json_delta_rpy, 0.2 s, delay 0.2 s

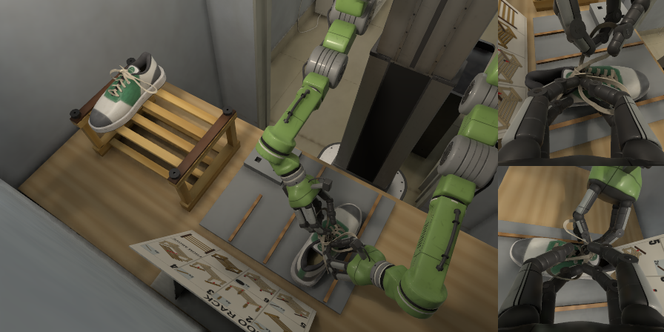R 532 7 147, 20 71 -68, 96 0 28, 19, tips 18 -18 147, 18 18 147, -18 6 145, -18 -5 142. L 564 60 108, -18 -69 -70, -97 26 0, 0, tips 18 5 144, 18 -9 144, -18 -19 146, -18 19 147. Base. Camera 880 50 1024, -39 -30 -87, -55 84 -4

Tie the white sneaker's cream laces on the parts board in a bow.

{"right": {"position": {"x": -1.8, "y": -3.9, "z": -2.1}, "rotation": {"roll": 1.3, "pitch": 3.1, "yaw": -5.5}}}
